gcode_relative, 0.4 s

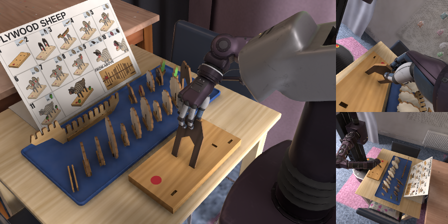R 385 -245 131, 2 22 -98, 0 98 22, 6, tips 18 34 104, 19 48 104, 3 56 105, -8 34 55, -18 33 50. Base. Camera 13 277 712, 50 -58 -65, -75 -66 0

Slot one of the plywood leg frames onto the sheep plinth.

G91 G1 X0.3 Y19.6 Z2.7 A-9.2 B0.2 C0.0 S0.0
